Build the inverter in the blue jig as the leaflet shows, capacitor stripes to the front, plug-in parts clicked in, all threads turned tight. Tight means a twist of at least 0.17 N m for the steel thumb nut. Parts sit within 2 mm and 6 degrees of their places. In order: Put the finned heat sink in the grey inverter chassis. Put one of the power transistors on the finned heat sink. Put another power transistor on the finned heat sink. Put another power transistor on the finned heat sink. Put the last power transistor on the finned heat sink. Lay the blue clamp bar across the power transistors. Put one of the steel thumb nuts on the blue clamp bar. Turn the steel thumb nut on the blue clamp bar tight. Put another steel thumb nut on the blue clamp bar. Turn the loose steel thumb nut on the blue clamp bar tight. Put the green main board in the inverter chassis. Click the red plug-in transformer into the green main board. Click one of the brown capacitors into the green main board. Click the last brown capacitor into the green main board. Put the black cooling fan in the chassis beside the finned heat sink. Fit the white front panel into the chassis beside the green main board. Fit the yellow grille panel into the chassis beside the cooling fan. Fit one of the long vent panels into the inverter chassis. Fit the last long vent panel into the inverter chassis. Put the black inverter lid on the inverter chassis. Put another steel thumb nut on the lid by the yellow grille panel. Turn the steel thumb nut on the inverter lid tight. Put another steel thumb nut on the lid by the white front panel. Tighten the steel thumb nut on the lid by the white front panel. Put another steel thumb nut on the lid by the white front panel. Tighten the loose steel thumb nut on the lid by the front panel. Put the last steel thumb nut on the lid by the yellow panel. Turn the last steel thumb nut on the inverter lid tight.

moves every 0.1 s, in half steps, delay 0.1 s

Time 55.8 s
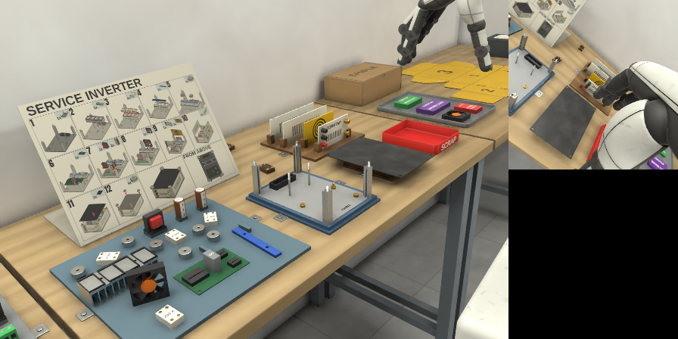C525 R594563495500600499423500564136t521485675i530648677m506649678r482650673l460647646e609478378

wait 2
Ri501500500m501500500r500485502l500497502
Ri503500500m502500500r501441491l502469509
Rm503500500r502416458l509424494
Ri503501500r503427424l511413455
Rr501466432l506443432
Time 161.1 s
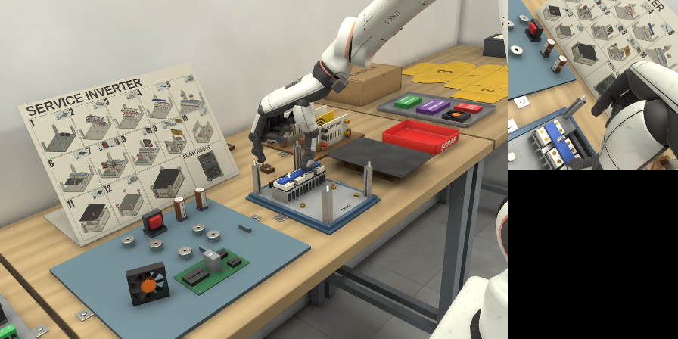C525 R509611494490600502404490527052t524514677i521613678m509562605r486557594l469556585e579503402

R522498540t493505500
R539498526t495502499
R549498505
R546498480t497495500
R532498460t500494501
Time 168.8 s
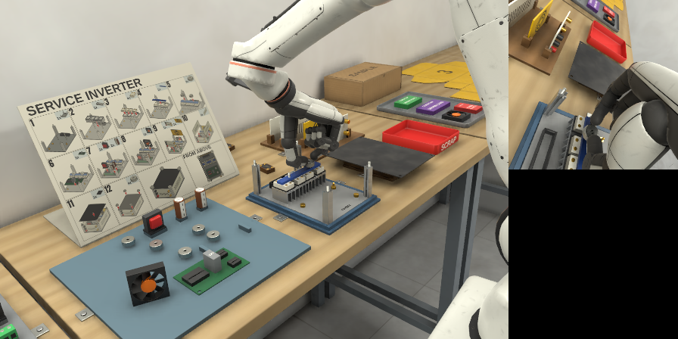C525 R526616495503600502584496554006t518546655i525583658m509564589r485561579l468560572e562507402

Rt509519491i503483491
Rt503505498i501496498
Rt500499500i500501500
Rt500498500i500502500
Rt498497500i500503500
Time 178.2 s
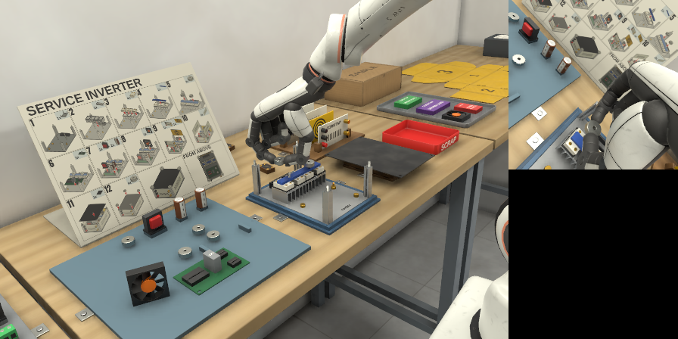C525 R510609482500600499411500546008t525546654i525585656m509564589r485561579l469560572e582499387

R523524514500480500500
R510520505
R504512499499500498500
hold
hold
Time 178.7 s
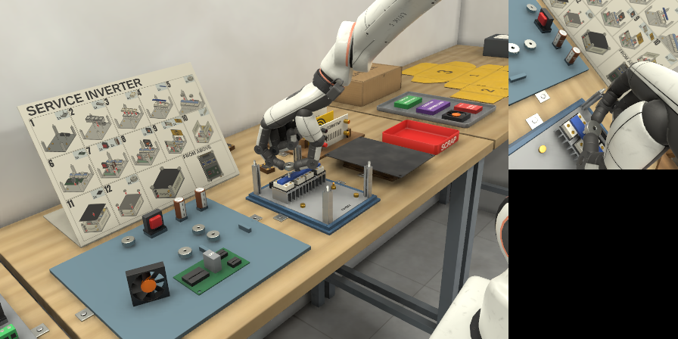C525 R513614484500600499407500536008t525546654i525585656m509564589r485561579l469560572e581501393

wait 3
R499498498
hold
hold
R499502498
R499506498501500502500
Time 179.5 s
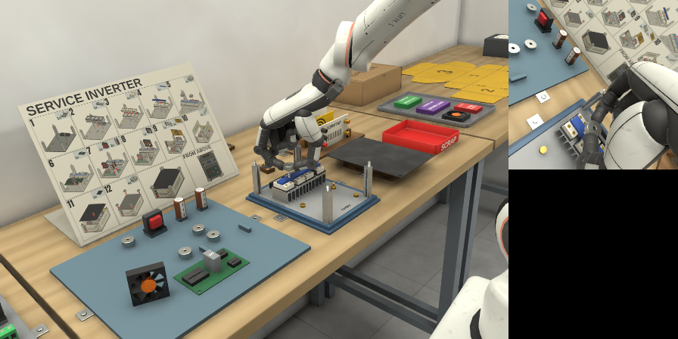C525 R513614484500600499407501536008t525546654i525585656m509564589r485561579l469560572e581501393

R499508498501504502500
R502506499500512500500
R502506499500520500500
R502506499502526499500
R501504498502530499500
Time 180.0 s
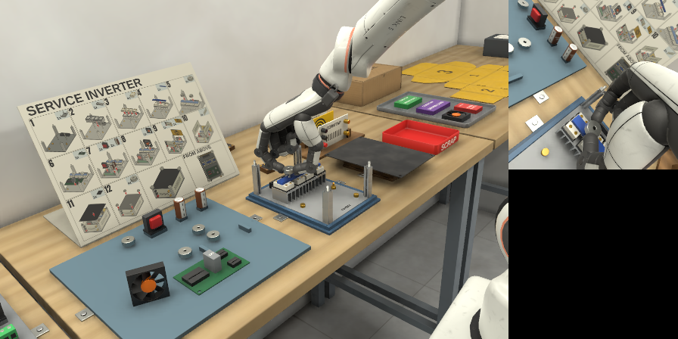C525 R513616484500600499410500544008t525546654i525585656m509564589r485561579l469560572e581501392

R501502498500534500500
R503502497500536500500
R501502498502532499500
R501500498502520499500
hold
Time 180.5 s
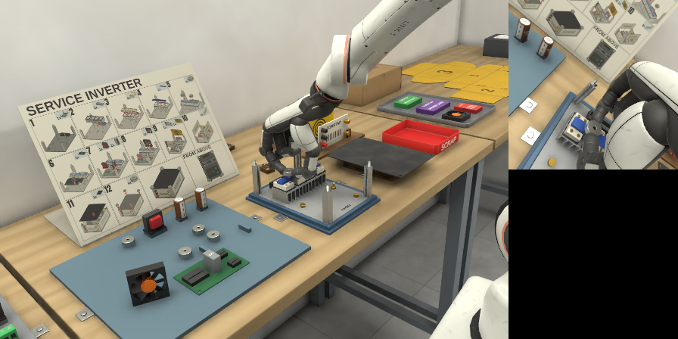C525 R513618484499600499428500569008t524546654i525585656m509564589r485561579l469560572e582499387

hold
hold
R501500498499512498500t500503499i500496499
R501500498499524498500t500499500i500499500
R501494498500522500500i500501500
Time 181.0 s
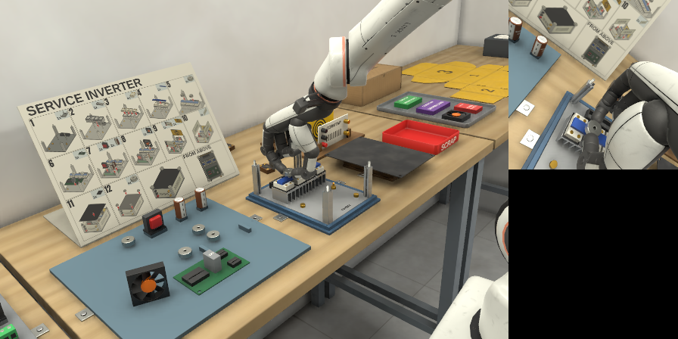C525 R514618484500600499433501574008t524546654i525585656m509564589r485561579l469560572e582499386

R502484499500518500500t501498500i500502500
R498472501502510501500t501498500i500502500
R492462502505504503500t500497500i500502499
R483468507507500504500t499492500i499509500m500498506r500497504l501498504
R474482510510500505500t498488503i498514501m500497510r501496505l500498504
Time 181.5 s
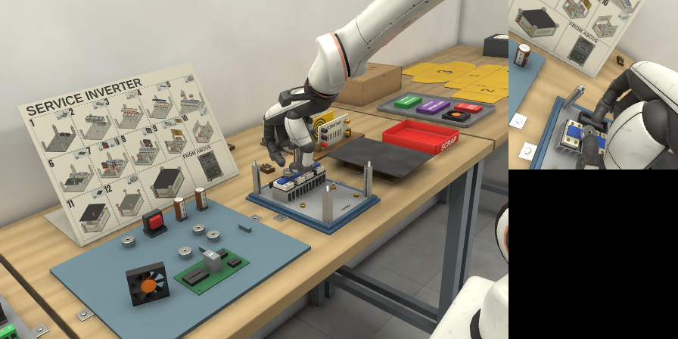C525 R513612484499600500444499583012t525543654i525588656m509564589r485561579l469560572e584499382

R466494512510500505500t495485512i497517511m500497511r500497510l501497508
R459498516508500506500t497486518i497517521m499500509r500499507l500499504
R462500526t502490517m499501507r500499505
R470500534502500501500t503495510r500500503l500500502
R488510539t501499506i500501502r500500503
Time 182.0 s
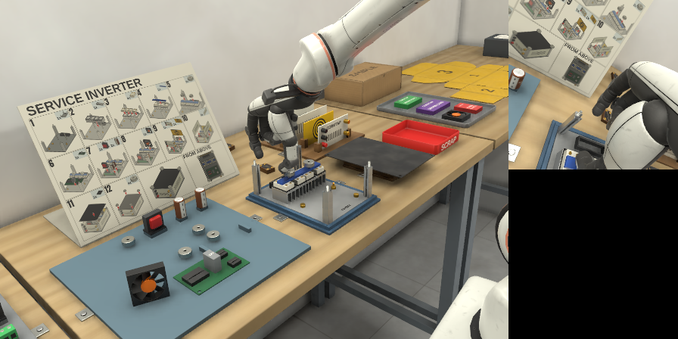C525 R503609489495600507444491583044t519522671i521612676m509561603r486557589l469557579e581499385

R508512541t502500502m500500501r500500503l501500502
R530498531t497501500r500500503l501500502
R544496514t499498500l501500502
R543498490t499498500r500500501
R537498469t500496500l500499502
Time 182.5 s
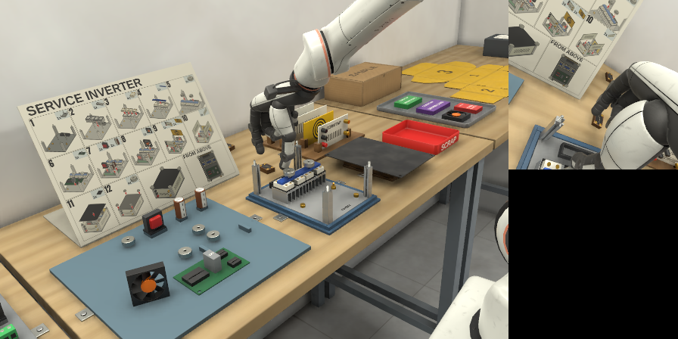C525 R506610498495600507444491583043t521523676i521614678m508562605r486557594l469557582e579500390

R516500456t501495500
R494500452t503493500
R472502462t505493501l501500501
R457504479t508496501
R454502507t507500501
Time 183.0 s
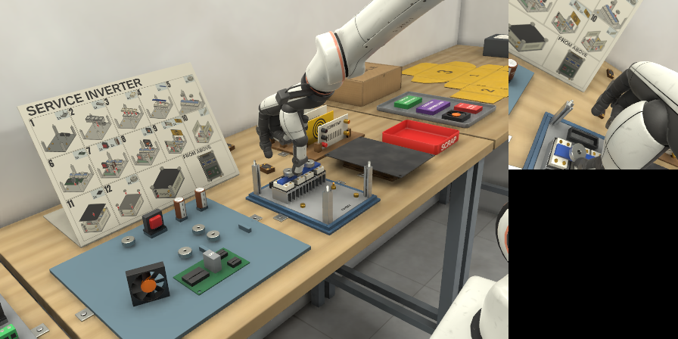C525 R509610489494599508444490582050t517516676i521613678m508562605r486557594l469556584e583499383

R463500529t505504500
R486500539t500504500
R510498541t498504500
R530496531t496503500
R544498514
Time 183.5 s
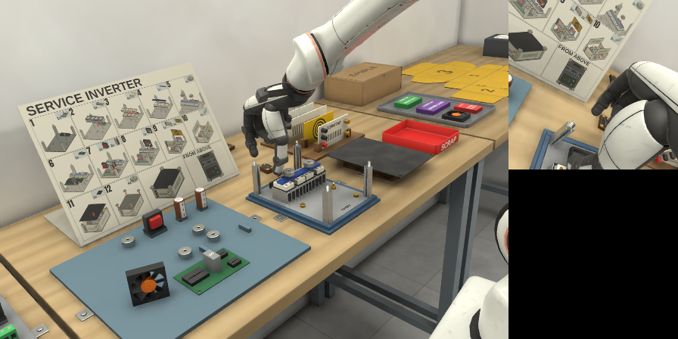C525 R502611496495600507444491583048t527518677i521613678m508562605r486557594l470556585e578500390

R545498489
R537500469t497496500
R516500456t498494500
R494500452t501492500
R472502462t504492500
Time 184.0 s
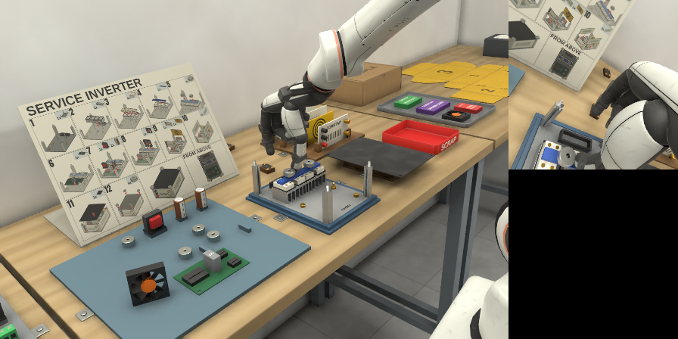C525 R511610493494599508444490582042t516524676i521613678m508562605r486557594l470556585e582499385

R457502479t507495501
R456502504t508500501
R464500527t506505501
R484500540t503506500
R506498544t501506500
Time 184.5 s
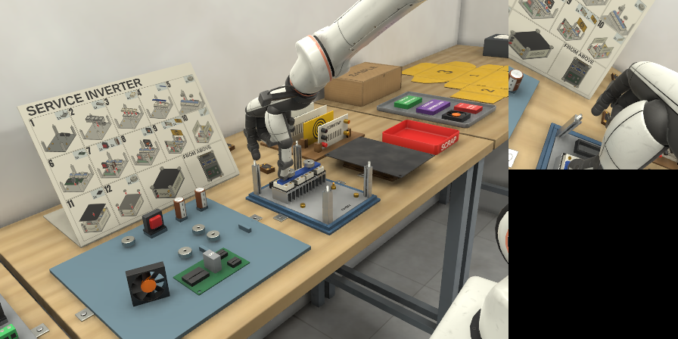C525 R502611491495600508444491583052t523514677i521613678m508562605r486557594l470556585e579500387

R530498531t498503500
R546498514t495502500
R545498489t496500500
R537500469
R516500456t497493500
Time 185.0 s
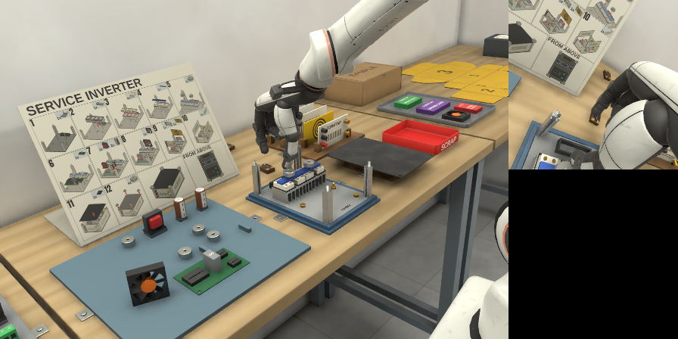C525 R508610497494600508444490583040t523526677i521613678m508562605r486557594l470556585e580500389

R494500452t501491500
R472502462t504491500
R456504477t508494500
R456504504t509499501
R464500527t507504501
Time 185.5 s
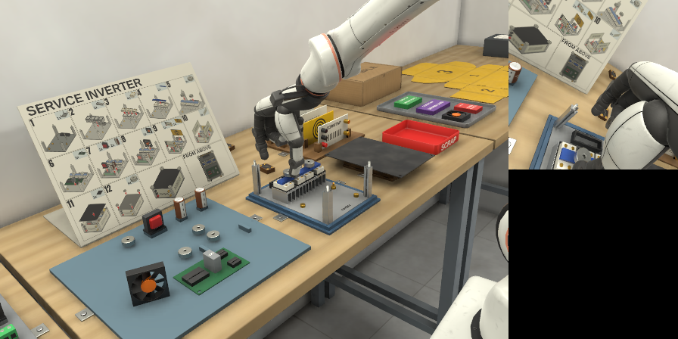C525 R506610488495600508444490582053t518513676i521613678m508562605r486557594l470556585e582499384

R484498540t503505501
R508498543t501506500
R530500531t498503500
R544498514t494502499
R545498489t493501500
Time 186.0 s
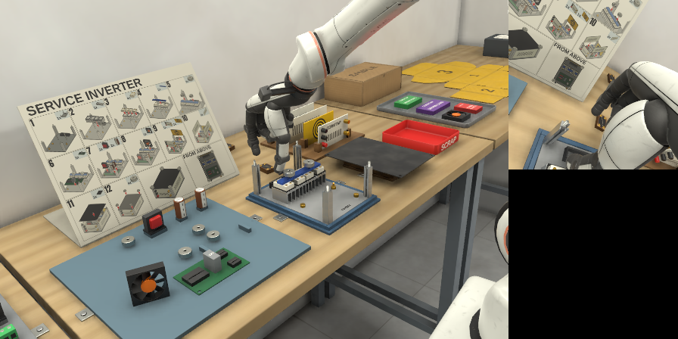C525 R504611497495600507444491583047t527520677i521613678m508562605r486557594l470556585e578500391

R536500467t494497500
R518500455t496494500
R496500451t500492500
R474502462t503492500
R457502479t507494501
